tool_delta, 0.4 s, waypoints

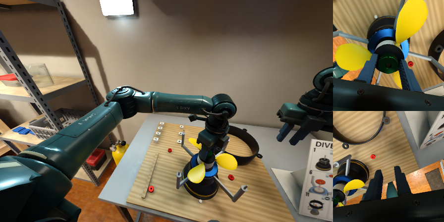R 412 286 268, 0 100 0, 89 0 -45, 24. L 160 370 276, 0 100 0, 80 0 59, 43. Base. Camera 581, 0 54 84, 100 0 0

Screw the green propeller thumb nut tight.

R500500500500500500500 L500500500500500507482
